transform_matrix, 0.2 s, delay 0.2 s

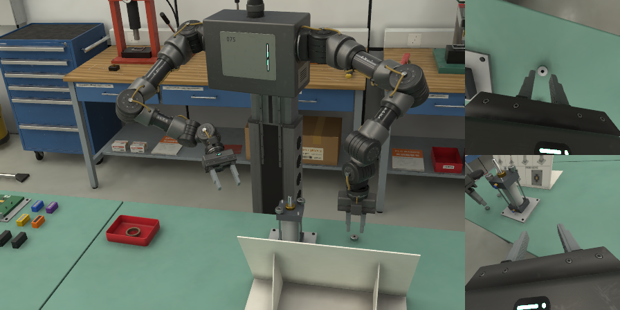R 453 53 128, 60 63 -50, 72 -69 0, 58. L 442 482 49, 0 0 -100, -20 98 0, 29. Camera 1760 750 1018, -79 -41 -47, -43 90 -6
right matrix: 0.341 0.725 0.599 0.453 0.360 -0.689 0.629 0.053 0.869 0.001 -0.496 0.128; gripper: 0.058
left matrix: -0.980 -0.201 -0.003 0.442 -0.201 0.980 -0.001 0.482 0.003 0.000 -1.000 0.049; gripper: 0.029

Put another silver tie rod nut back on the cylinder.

right matrix: 0.341 0.726 0.597 0.453 0.362 -0.687 0.629 0.053 0.868 0.002 -0.497 0.128
left matrix: -0.980 -0.200 -0.003 0.441 -0.200 0.980 -0.001 0.482 0.003 -0.001 -1.000 0.030
